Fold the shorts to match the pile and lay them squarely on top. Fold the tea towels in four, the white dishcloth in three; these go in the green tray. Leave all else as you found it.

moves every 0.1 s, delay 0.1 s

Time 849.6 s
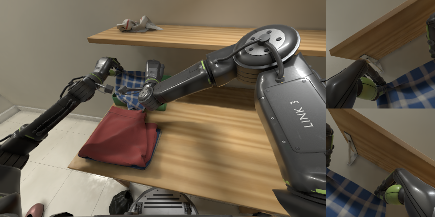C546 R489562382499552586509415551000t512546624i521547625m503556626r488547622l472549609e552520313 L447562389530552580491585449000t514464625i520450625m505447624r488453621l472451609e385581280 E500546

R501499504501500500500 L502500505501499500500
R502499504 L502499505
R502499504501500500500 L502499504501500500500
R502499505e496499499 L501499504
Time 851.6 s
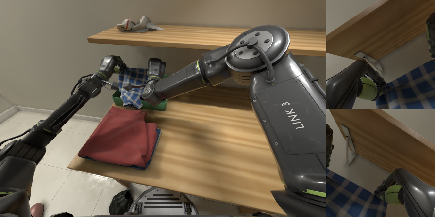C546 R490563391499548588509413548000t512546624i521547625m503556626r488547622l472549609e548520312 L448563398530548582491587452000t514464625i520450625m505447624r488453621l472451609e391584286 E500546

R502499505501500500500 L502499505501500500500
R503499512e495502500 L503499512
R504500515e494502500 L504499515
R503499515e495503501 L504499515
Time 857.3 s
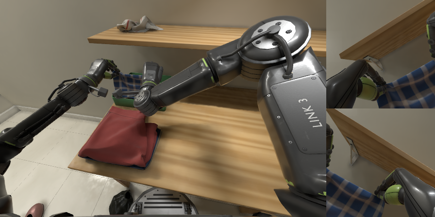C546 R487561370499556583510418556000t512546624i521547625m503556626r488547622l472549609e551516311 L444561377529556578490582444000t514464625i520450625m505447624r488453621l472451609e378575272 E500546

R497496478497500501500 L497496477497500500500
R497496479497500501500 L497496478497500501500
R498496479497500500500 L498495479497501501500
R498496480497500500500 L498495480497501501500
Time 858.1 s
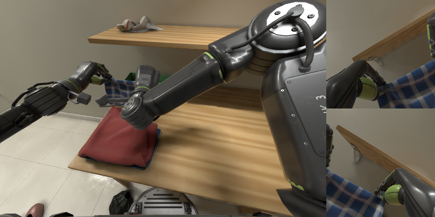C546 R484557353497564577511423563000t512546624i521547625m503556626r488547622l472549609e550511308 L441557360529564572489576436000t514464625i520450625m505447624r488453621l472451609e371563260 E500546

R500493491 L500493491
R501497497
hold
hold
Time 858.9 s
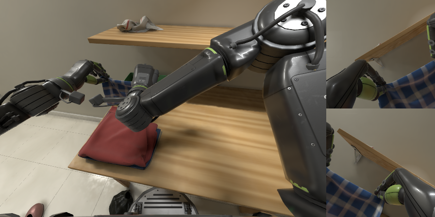C546 R483556351497565576511424564000t512546624i521547625m503556626r488547622l472549609e550510308 L441556358528565571489575435000t514464625i520450625m505447624r488453621l472451609e370561258 E500546

R501480499e499481500 L501479499e500479499
R501475499e500478499 L501475499e500478500
R501473499e501477499 L501474499e500478500
R502476499e500478499 L501476499e500478500
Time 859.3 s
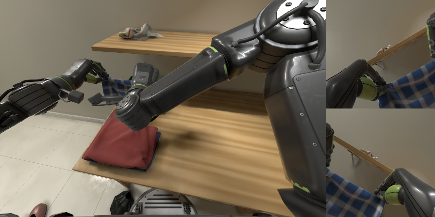C546 R483554351497565576511424564000t512546624i521547625m503556626r488547622l472549609e550509307 L441554358528565571489575435000t514464625i520450625m505447624r488453621l472451609e370561258 E500546

R502479499e499479500 L501477499e500479500
R501478499e499479500 L501477499e500478499
R501478499e499480500 L501479499e500478499
R501480499e499481500 L501480499e500480499
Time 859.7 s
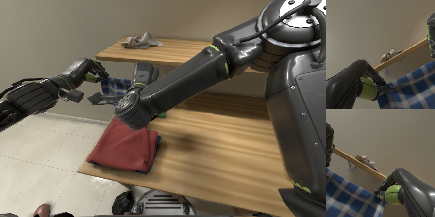C546 R483554351497565576511424564000t512546624i521547625m503556626r488547622l472549609e550509307 L441554358528565571489575435000t514464625i520450625m505447624r488453621l472451609e370560258 E500546

R501480499e499481500 L501480499e500480499
R501479499e499480500 L501479499e500480500
R501480498e499481500 L501479499e500480499
R501482498e498482501 L501481499e500481499
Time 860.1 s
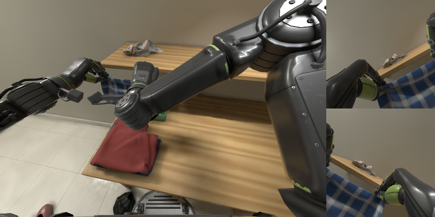C546 R483554351497565576511424564000t512546624i521547625m503556626r488547622l472549609e550510307 L441554358528565571489575435000t514464625i520450625m505447624r488453621l472451609e370562258 E500546

R501487499e497485502 L501486499e500482498
R501493499e497492502 Le500489498
hold
hold
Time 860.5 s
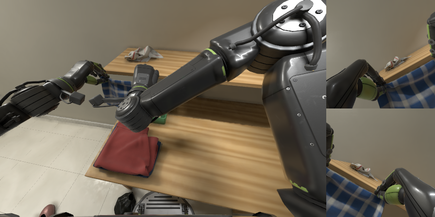C546 R483556350497565576511424565000t512546624i521547625m503556626r488547622l472549609e550511308 L441556358528565571489575435000t514464625i520450625m505447624r488453621l472451609e370561257 E500546

L502497498
hold
hold
hold
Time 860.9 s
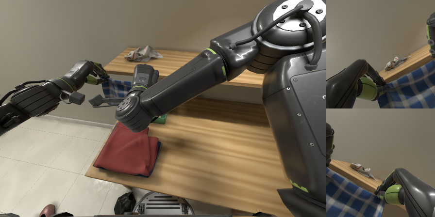C546 R483556350497565576511424564000t512546624i521547625m503556626r488547622l472549609e550510308 L441556358528565571489576435000t514464625i520450625m505447624r488453621l472451609e370561258 E500546

hold
hold
R502499499
hold
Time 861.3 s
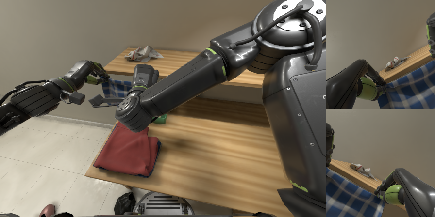C546 R483556350497565576511424564000t512546624i521547625m503556626r488547622l472549609e550510308 L441556358528565571489576435000t514464625i520450625m505447624r488453621l472451609e370561258 E500546

hold
hold
hold
hold
hold
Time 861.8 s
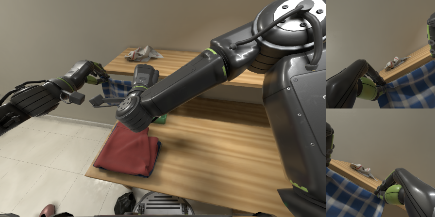C546 R483556350497565576511424564000t512546624i521547625m503556626r488547622l472549609e550510308 L441556358528565571489576435000t514464625i520450625m505447624r488453621l472451609e370561258 E500546

B498497499
B494489495
B488479490
B482469486
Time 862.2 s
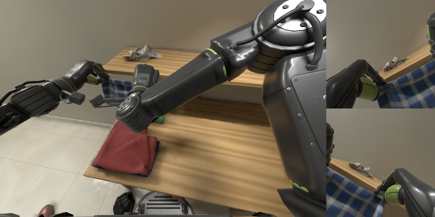C546 R484556350498565576511424565000t512546624i521547625m503556626r488547622l472549609e552510307 L442556357529565571489575435000t514464625i520450625m505447624r488453621l472451609e372561257 E500546

B477461483
B474454480
B471449477
B468446476
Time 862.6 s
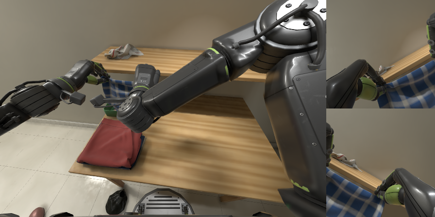C546 R484556350497565576511424564000t512546624i521547625m503556626r488547622l472549609e551510307 L442556357529565571489576436000t514464625i520450625m505447624r488453621l472451609e370561258 E500546

B467446475
B468445475
B470448477
B471451478
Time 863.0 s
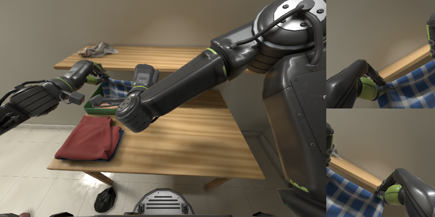C546 R483556350497565576511424564000t512546624i521547625m503556626r488547622l472549609e549510308 L441556358528565571489576436000t514464625i520450625m505447624r488453621l472451609e369561258 E500546

B474457480
B479464484
B485473488
B490482492
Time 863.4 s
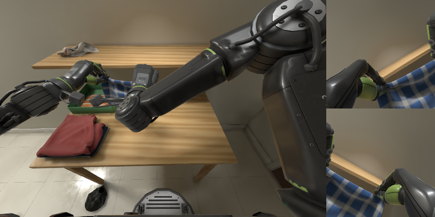C546 R483556351497564576511424564000t512546624i521547625m503556626r488547622l472549609e548510309 L441555358528565571489576436000t514464625i520450625m505447624r488453621l472451609e368561258 E500546

B496492496
hold
hold
hold
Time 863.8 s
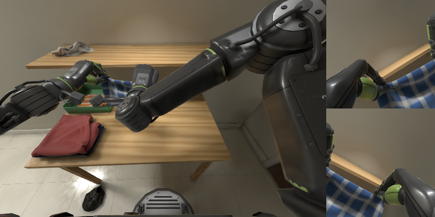C546 R483556351497565576511424565000t512546624i521547625m503556626r488547622l472549609e550510308 L441556358528565571489575435000t514464625i520450625m505447624r488453621l472451609e370561257 E500546

hold
hold
hold
hold
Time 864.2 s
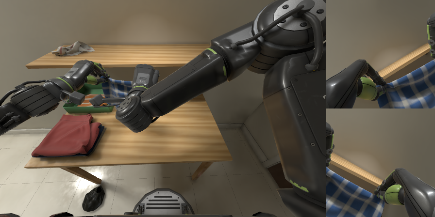C546 R484556350497565576511424564000t512546624i521547625m503556626r488547622l472549609e550510308 L441556358528565571489576435000t514464625i520450625m505447624r488453621l472451609e370561258 E500546

hold
R500499499
hold
hold
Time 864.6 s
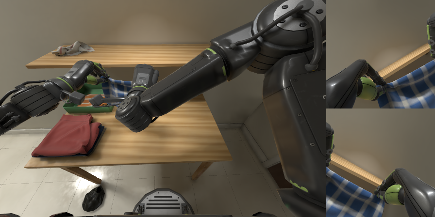C546 R483556350497565576511424564000t512546624i521547625m503556626r488547622l472549609e550510308 L441556358528565571489575435000t514464625i520450625m505447624r488453621l472451609e370561258 E500546

hold
R502499499
hold
hold
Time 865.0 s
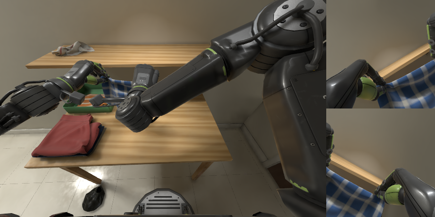C546 R484556350497565576511424564000t512546624i521547625m503556626r488547622l472549609e550510308 L441556358528565571489576435000t514464625i520450625m505447624r488453621l472451609e370561258 E500546

hold
hold
hold
hold
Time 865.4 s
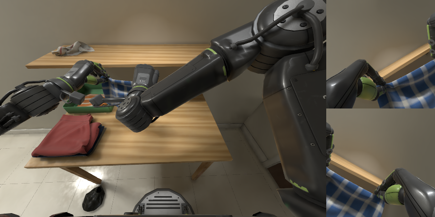C546 R484556350497565576511424564000t512546624i521547625m503556626r488547622l472549609e550510308 L441556358528565571489576435000t514464625i520450625m505447624r488453621l472451609e370561258 E500546

hold
hold
hold
hold
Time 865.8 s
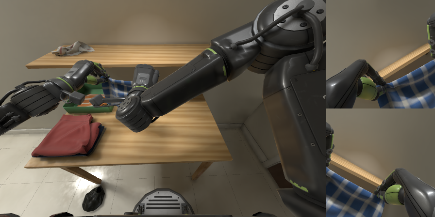C546 R484556350497565576511424564000t512546624i521547625m503556626r488547622l472549609e550510308 L441556358528565571489575435000t514464625i520450625m505447624r488453621l472451609e370561258 E500546

hold
hold
hold
hold
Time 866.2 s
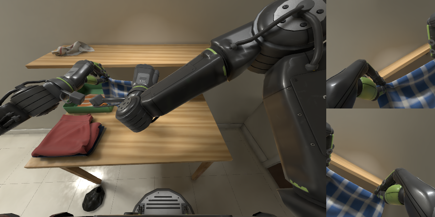C546 R484556350497565576511424564000t512546624i521547625m503556626r488547622l472549609e550510308 L441556358528565571489575435000t514464625i520450625m505447624r488453621l472451609e370561258 E500546

hold
hold
hold
hold
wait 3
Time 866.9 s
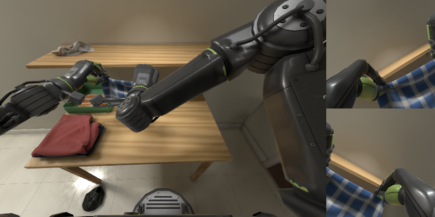C546 R484556350497565576511424564000t512546624i521547625m503556626r488547622l472549609e550510308 L441556358528565571489575435000t514464625i520450625m505447624r488453621l472451609e370561258 E500546

hold
hold
R508492500500499501500 L509498500497501498500
R514486502499498501500 L516498501494503496500
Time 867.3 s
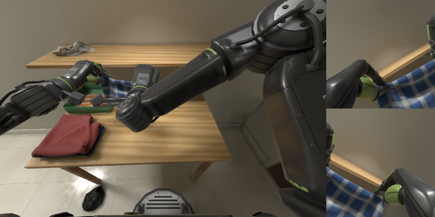C546 R485555351497565576511424565000t512546624i521547625m503556626r488547622l472549609e552510307 L443556358530566569489574434000t514464625i520450625m505447624r488453621l472451609e371562259 E500546

R518484504499498501500 L520497501493503495500
R518484503499498502500 L520497501493503495500
R517483503499498502500 L520497501493504495500
R517482503499497502500 L520497501492504494500
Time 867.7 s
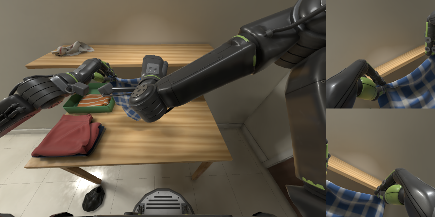C546 R492548353493566575511426566000t512546624i521547625m503556626r488547622l472549609e563506305 L451555359539570560491567427000t514464625i520450625m505447624r488453621l472451609e373565268 E500546

R517481503499497502500 L520497501491504494500
R518481503499498502500 L522497501491504494500
R518481504499497502500 L524497502491504493500
R518481504499497502500 L524497501491504493500
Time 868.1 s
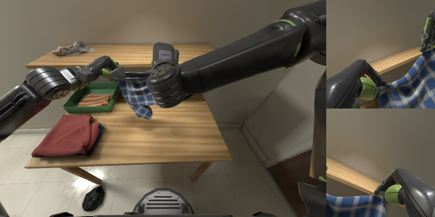C546 R499540355487567573510427568000t512546624i521547625m503556626r488547622l472549609e576504301 L461555359549573547493557418000t514464625i520450625m505447624r488453621l472451609e378566277 E500546

R517480503498497502500 L523497501491504492500
R515480503498497502500 L523496501491503490500
R515481503499497502500 L522496501491502490500
R514481503499496502500 L522496500491502491500
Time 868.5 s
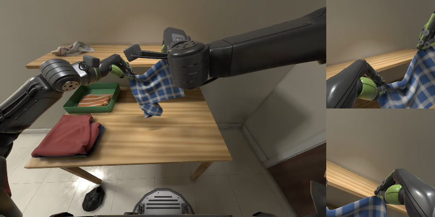C546 R504533356483568571509429570000t512546624i521547625m503556626r488547622l472549609e584504297 L470554360560572535495547412000t514464625i520450625m505447624r488453621l472451609e382568283 E500546

R513482503499497503500 L521496500491502491500
R513483503499497503500 L521496500492502491500e511502513
R511484502499497502500 L519496501492501491500
R510485502499497502500 L517496500493501491500
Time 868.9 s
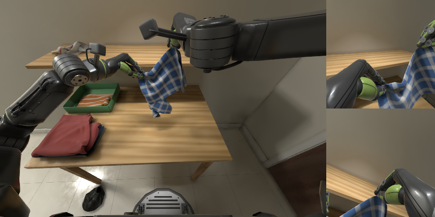C546 R510525358476569569508431572000t512546624i521547625m503556626r488547622l472549609e594505292 L480553360572565523499534406000t514464625i520450625m505447624r488453621l472451609e389569291 E500546

R509487502499498501500 L516497500493502492500
R508487502499498501500 L515497500493502493500
R506487501499497502500 L514496500494501493500
R506489501499498502500 L512496500495501494500
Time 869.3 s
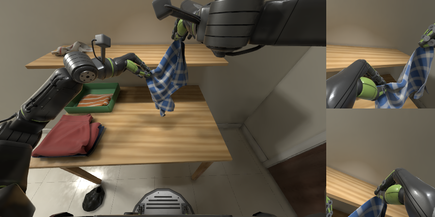C546 R513520359472570566507433574000t512546624i521547625m503556626r488547622l472549609e599506289 L487552360580558515500524403000t514464625i520450625m505447624r488453621l472451609e393571295 E500546

R504493500 L508498499497501496500
hold
hold
hold
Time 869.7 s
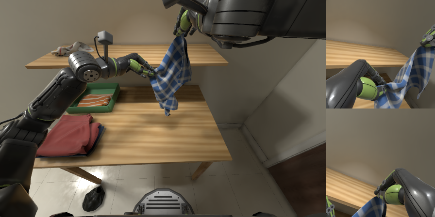C546 R514518360471570566507433574000t512546624i521547625m503556626r488547622l472549609e600506288 L489551360582556512500521402000t514464625i520450625m505447624r488453621l472451609e395572296 E500546

hold
hold
R500500498
hold
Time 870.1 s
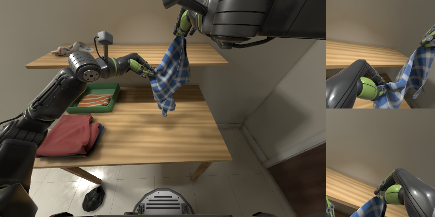C546 R514519360471570566507433574000t512546624i521547625m503556626r488547622l472549609e600506288 L489551360582556512500521402000t514464625i520450625m505447624r488453621l472451609e395572296 E500546

hold
R500499499
hold
hold
